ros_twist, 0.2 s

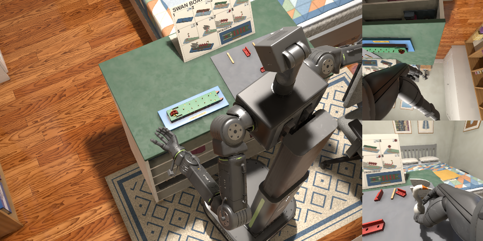R 336 -481 71, 47 49 -74, 72 -69 1, 11, tips 13 22 104, 13 55 105, 6 36 56, -8 34 51, -17 33 46. L 341 344 226, 88 38 28, -46 52 72, 81, tips 13 10 103, 18 -89 104, 3 -90 105, -11 -90 102, -24 -88 86. Base. Camera -337 682 1866, 36 -26 -90, -62 -79 -3

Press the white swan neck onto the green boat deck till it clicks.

right_twist: {linear: {x: 0.044, y: 0.232, z: 0.043}, angular: {x: 0.00, y: 0.00, z: 0.00}}
right_gripper: {position: 0.000}
right_thumb: {thumb_x: 0.000, thumb_y: 0.000, thumb_z: 0.000}
right_index: {index_x: 0.000, index_y: 0.000, index_z: 0.000}
right_middle: {middle_x: 0.000, middle_y: 0.000, middle_z: -0.007}
right_ring: {ring_x: 0.000, ring_y: 0.000, ring_z: -0.006}
right_little: {little_x: 0.000, little_y: 0.000, little_z: -0.005}
left_twist: {linear: {x: -0.003, y: 0.003, z: 0.008}, angular: {x: 0.00, y: 0.00, z: 0.00}}
left_gripper: {position: 0.081}
left_thumb: {thumb_x: 0.000, thumb_y: 0.000, thumb_z: 0.000}
left_index: {index_x: 0.000, index_y: 0.000, index_z: 0.000}
left_middle: {middle_x: 0.000, middle_y: 0.000, middle_z: 0.000}
left_ring: {ring_x: 0.000, ring_y: 0.000, ring_z: 0.000}
left_little: {little_x: 0.000, little_y: 0.000, little_z: 0.000}
cmd_vel: {linear: {x: 0.000, y: 0.000}, angular: {z: 0.00}}
